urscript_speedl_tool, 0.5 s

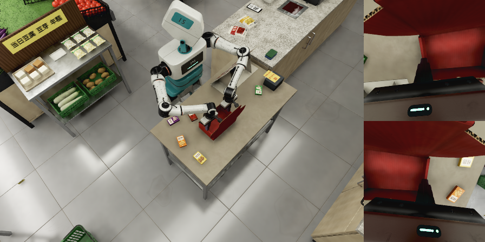R 70 1576 788, -8 99 -8, -75 -11 -65, 0. L 241 1576 943, 8 99 7, -75 11 -66, 0. Base. Camera 1664, -7 88 48, 100 8 0

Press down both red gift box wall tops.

speedl(in_tool([-0.004, 0.132, -0.059, 0.04, -0.04, 0.77]), a=5) # right
rq_move(185) # right
speedl(in_tool([-0.079, 0.087, -0.097, -0.10, 0.10, 0.79]), a=5) # left
rq_move(175) # left
set_base([0.000, 0.000, 0.000])
